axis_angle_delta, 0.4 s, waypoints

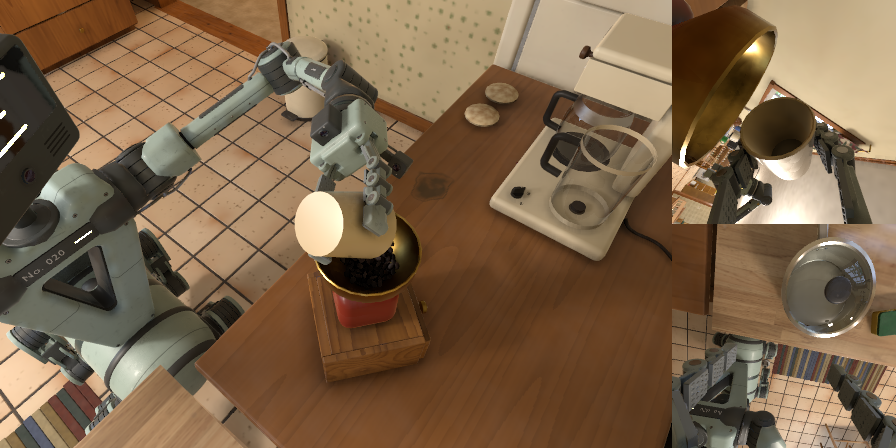R 467 -215 1115, 0 0 -100, 0 -100 0, 116. L 614 190 1198, 60 -80 4, 56 45 70, 63. Camera 765 -1 1537, -39 46 -80, 78 63 -2

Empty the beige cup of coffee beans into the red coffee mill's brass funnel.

right position: 0.0 0.0 0.0
left position: -0.2 -0.7 0.1; rotation: 0.97 -0.25 -0.01 9.1; gripper: 4.9
